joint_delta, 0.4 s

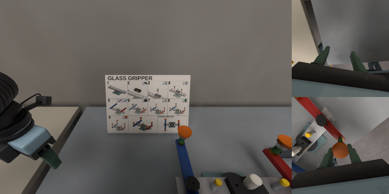R joints 109 120 -72 142 -78 96 -128, 209 -466 199, 0 -1 -100, -49 -87 0, 42. L joints 116 66 -76 137 103 -101 54, 337 267 212, -1 0 -100, -31 -95 0, 62. Torso joints 431. Base. Camera 187 0 534, 79 0 -61, 0 -100 0

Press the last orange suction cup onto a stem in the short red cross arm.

R494504482504484482498487 B500500500
